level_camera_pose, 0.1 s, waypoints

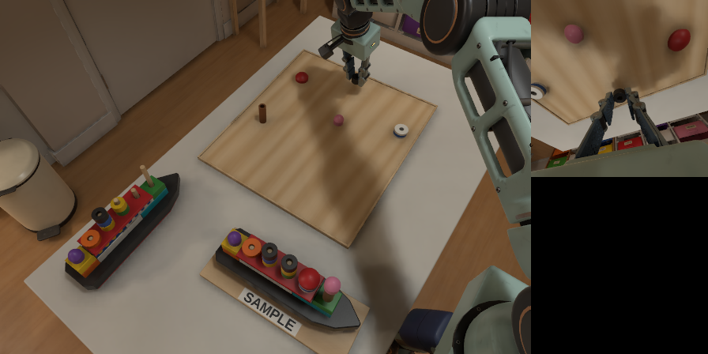R 222 701 783, 21 96 21, -71 0 70, 26. Base. Camera 767, -2 83 55, 100 2 0
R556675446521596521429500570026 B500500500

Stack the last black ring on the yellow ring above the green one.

R538668433521596521429500570014
